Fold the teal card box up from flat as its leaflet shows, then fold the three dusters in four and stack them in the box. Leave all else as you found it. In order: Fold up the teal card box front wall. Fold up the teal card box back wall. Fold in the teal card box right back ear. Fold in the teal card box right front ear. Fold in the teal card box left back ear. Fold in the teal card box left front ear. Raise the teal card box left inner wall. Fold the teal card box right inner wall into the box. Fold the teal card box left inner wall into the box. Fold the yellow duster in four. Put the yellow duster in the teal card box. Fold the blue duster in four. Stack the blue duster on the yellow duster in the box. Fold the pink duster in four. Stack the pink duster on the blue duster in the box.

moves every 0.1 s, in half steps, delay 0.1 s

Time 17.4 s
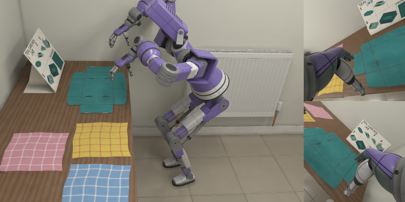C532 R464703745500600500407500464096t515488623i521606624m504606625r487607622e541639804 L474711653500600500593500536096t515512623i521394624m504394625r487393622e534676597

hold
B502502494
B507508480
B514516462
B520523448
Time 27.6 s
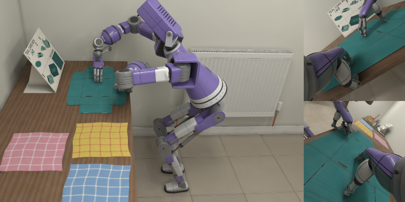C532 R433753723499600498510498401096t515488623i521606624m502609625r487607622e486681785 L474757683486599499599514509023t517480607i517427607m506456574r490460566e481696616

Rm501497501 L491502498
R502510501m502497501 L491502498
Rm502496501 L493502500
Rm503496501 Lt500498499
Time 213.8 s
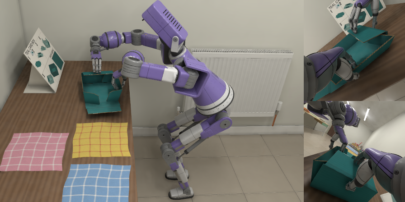C532 R434732703508587452514451414077t515501624i521593626m504593625r488594622e492697768 L469741675501600500600499509011t515468624i521439625m504445625r487444622e490673605

Lt500496500i500504500m500504500r500504500
Lt500495500i500504500m500501500
Lt500495500i500504500m500500499
Lt499500500i500504500
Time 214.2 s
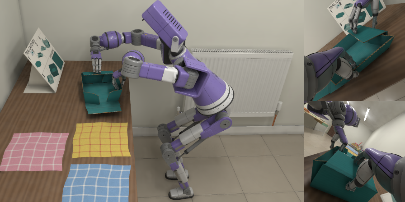C532 R434732703508587452514451414077t515501624i521593626m504593625r488594622e492697768 L469741675501600500600499509003t515464624i521444625m504447626r487449622e490673605

Lt500498499i501500500m500502499r500502500
L498504499501500498500t501486495i500506497m500505498r500503500
L496508499t503474489i499512494m501508497
L494510498501500496500t504468485i499517492m501510496
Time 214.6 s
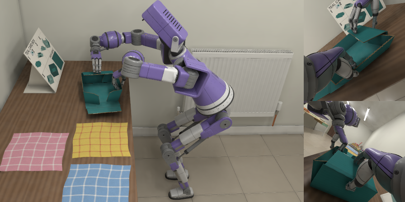C532 R434732703508587452514451414077t515501624i521593626m504593625r488594622e492697768 L468742675501600500600499509000t515461624i521446625m504448625r487451622e490673604

Rm500501500 L493510500499500494500r501505498
L491512498500500493500t503470485i497515493
Rm500501499 L492510501500500493500m500507496r501502499
L492510501500500493500t502469484r500501499
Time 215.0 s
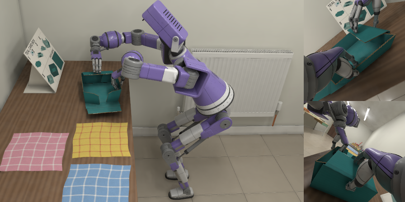C532 R434732703508588452514452414077t515501624i521593626m504593625r488594622e492697768 L467742675504600501599496509000t517461624i523448624m504450625r488453621e490674603

L491510498500500493500
Rm500499500 L490510497502500494500t504470485m501508496r501504498
Ri499500500m500499501 L490510497500500493500
L490512497500500493500
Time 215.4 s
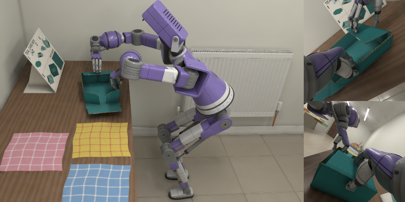C532 R434732703508587452514452414078t515501624i521593626m504594624r488594622e492697768 L465741675508600501599492509000t516460624i521447624m504449624r488452621e491674602

Rm500499501 L490510497499500494500
L491510498501498496500
L493512500501498496500
L496512499
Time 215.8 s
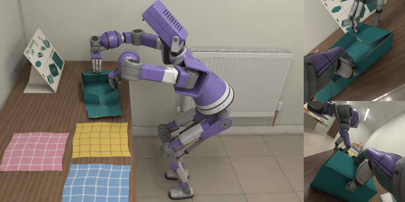C532 R434732703508587452514452414077t515501624i521593626m504593625r488594622e492697768 L464741674511599501599489509000t516460624i521448624m505450624r488452621e491675602

hold
hold
hold
R497506498509500502500t500505500i500495500m500494500r500496500
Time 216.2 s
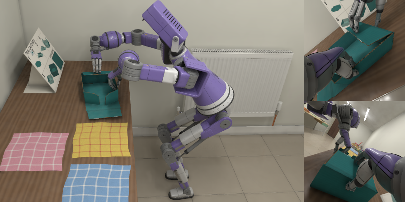C532 R434732703508587452514452414077t515501624i521593626m504593625r488594622e492697768 L464741674512599502599488509000t516460624i521448624m505450624r488452621e491675602

R495512496518500503500t500511500i500490500m500489500r500490500
R495514496522498504500t500511500i500489500m500488500r500489500
R496514499525498504500t500504500i500499500m500499500r500495500
R496514499524498505500t500505500i500499500m500500499r500498500
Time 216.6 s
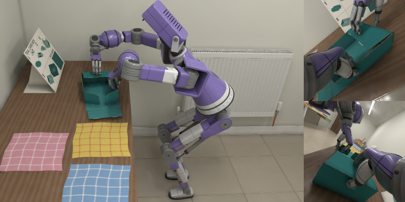C532 R434735703506594465516465408059t515510624i520583626m504586626r488583622e491694766 L464741674512599502599488509000t516460624i521448624m505450624r488452621e491675602

R496514499522498504500t500507500i500497500m500497500r500498500
R496516499520498503500t500508500i500495500m500495500
R496514499520498503500t500508499i500494500m500494500r500496500
R497516500520496503500t500509498i500494499m500494499r500495500
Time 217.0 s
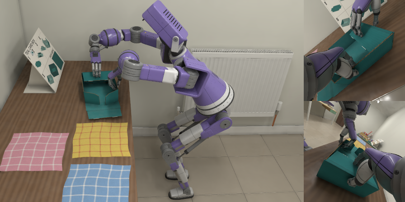C532 R433737703504598480519480404052t515516624i521581626m504585625r488581622e490691764 L464741674512599502599488509000t516460624i521448624m505450624r488452621e491675602

R497514500519496504500t500510498i500493499m500493499r500495500
R498516499519496504500t500510499i500493499m500493499r500496499
R498516496518498503500t500503500i500497500m500496500r500497499
R500514497
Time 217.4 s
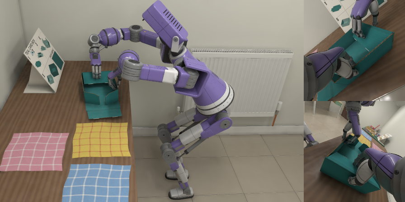C532 R433740704501600493521493402043t515520624i521577625m504579625r488575621e488688762 L464741674512599502599488509000t516460624i521448624m505450624r488452621e491675602

Lt503470485i499514494m500507497r501505497
Rt500501500i500501500m500500501
R498506499t500499500
Rt500502500
R497510500503498500500t500505500i500499500
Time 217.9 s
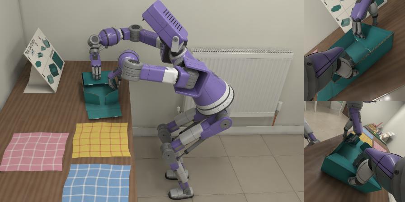C532 R433740704501600495521495402044t515519624i521577625m504579625r488574621e488688762 L464741674512599502599488509000t516460624i520448624m504450625r488452621e491675602

R498514503507498500500t500504500i500498500m500498500 Lr500504498
R498516503507498500500t500505500i500496500m500496500r500498500
R498516503504498501500t500505500i500496500m500495500r500497500
R496516505504498501500t500505499i500496500r500497500
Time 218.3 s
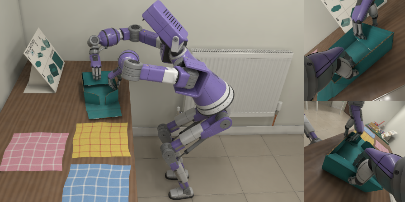C532 R433742704500600498523498403040t515521624i520575625m504577625r488573621e488688761 L464741674512599502599488509000t516460624i519448624m504450625r487452621e491675602

R498514506t500505499i500496500m500497499r500497500
R498512506503498500500t500505499i500496500m500497499r500497500
R497514508r500500501
R495512506500498500500i500497500m500498500r500499500
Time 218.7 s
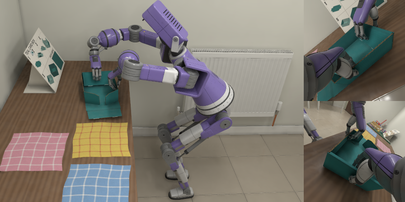C532 R433744705500600500524500403033t515525623i520572625m504574625r488570621e487688761 L464741674512599502599488509000t516460624i519448624m504450625r487452621e491675602

R497512508500498500500i500497500m500498500
R497510508t500502500
R496510509500498500500t500502500i500497499m500498500
Rt500502500i500497499
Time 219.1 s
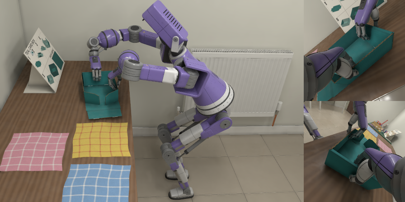C532 R432745706500600501525501403028t515528623i520571625m504571624r488570621e487689761 L464741674512599502599488509000t516460624i519448624m504450625r487452621e491675602

R498506506t500502500i500496500m500498501
Rt500503500i500496500m500498500
Rt500505499i500495499m500497499 Lt502470486r501505498
R497502500t500506499i500493499m500496499
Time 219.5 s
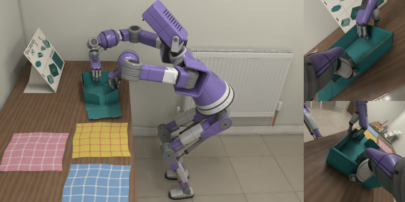C532 R432746707500600500526500403024t516531623i520570625m504570625r488570621e487689761 L464741674512599502599488509000t516460624i519448624m504449625r487452621e491675602

Rt500506499i500493499m500496500
Rt501506498i500492498m500496499r500499500
Rt501509497i500491498m500495499 Lt502470485m500506497r501503498
Rt501510497i500490498m501494499r500499500
Rt501511497r500499500
Rt501512497i500490498r500499500 Lr501505497
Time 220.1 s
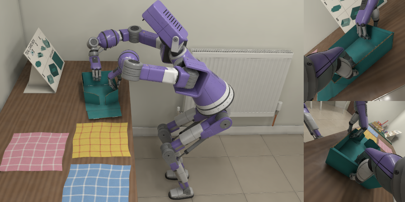C532 R432746707500600500526500403020t516533623i521568625m504568625r488568621e487689761 L464741674512599502599488509000t515460624i519448624m503449625r487452621e491675602

Rt501513496i500489497m500494498r500498500
Rt501514495
Rt501515495i499488497m500493498
Rt501516494i499487497r500498500
hold
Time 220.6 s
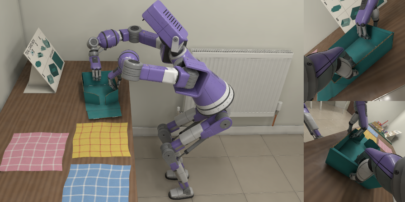C532 R432746707500600500526500403019t516533623i521568625m504568625r488567621e487689761 L464741674512599502599488509000t515460624i519448624m503449625r487452621e491675602

Rt501518493i500486496r500497499
Rt502519493m500493498
R499502502t502522491i500484495m500491497
hold
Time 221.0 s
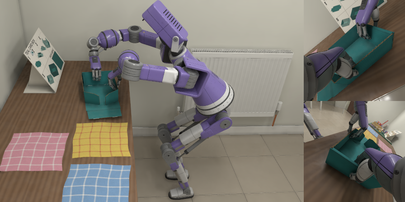C532 R432746707500600500526500403018t516534623i521567625m504567625r488566621e487689761 L464741674512599502599488509000t515460624i519448624m503449625r487452621e491675602

Rt502524490i499483495m500491497
hold
Rt503526489i499482494m501490496
hold
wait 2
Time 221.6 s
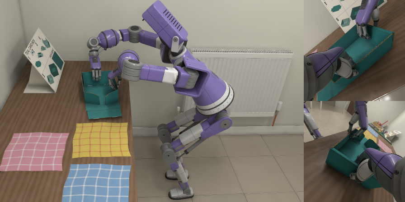C532 R432746707500600500526500403018t516534623i520566625m504567625r488566621e487689761 L464741674512599502599488509000t515460624i519448624m503449625r487452621e491675602

R499502502498500499500
R499502502496500499500
R498502503491500498500
R498502503490500497500
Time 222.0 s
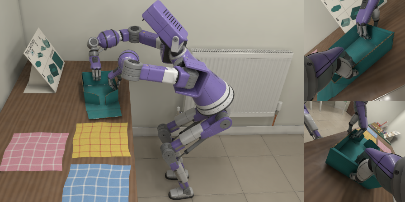C532 R432746707500600497526497403017t516534623i520566625m504567625r488566621e487690761 L464741674512599502599488509000t515460624i519448624m503449625r487452621e491675602

R498500503488502496500 Lt501470485r502505498
R498500503488502496500
R499500502488500496500
R499500502487500498500
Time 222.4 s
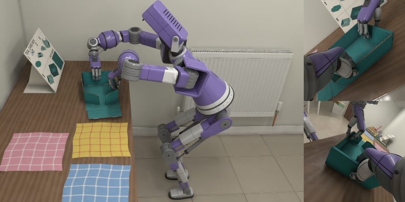C532 R432746708503599489525489404015t516536623i520566625m504566625r488566621e488692762 L464741675512599502599488509000t515460624i519448624m503449625r488452621e491675602

R499500502487500498500
R499498502488500496500
R498498499488500496500
R498498499488500496500i500483494m500491497r500497500
